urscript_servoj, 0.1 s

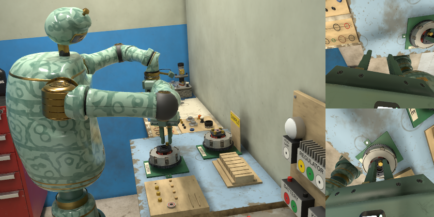R joints 89 10 -95 98 114 -102 54, 404 18 950, 0 0 -100, 92 -40 0, 19. L joints 102 55 -93 125 129 -109 85, 388 221 1045, 0 0 -100, -34 -94 0, 45. Torso joints 354. Base. Camera 242 -1300 1519, 11 94 -31, 99 -14 -7
servoj([1.5464, 0.1733, -1.6634, 1.7037, 1.9828, -1.7813, 0.9338]) # right
rq_move(212) # right
servoj([1.7840, 0.9611, -1.6253, 2.1788, 2.2498, -1.9022, 1.4768]) # left
rq_move(150) # left
set_torso([0.354])
set_base([0.000, 0.000, 0.0000])

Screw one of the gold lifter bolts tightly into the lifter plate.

servoj([1.4987, 0.1774, -1.6084, 1.7065, 1.9751, -1.8550, 0.4595]) # right
set_base([0.000, 0.000, 0.0001])
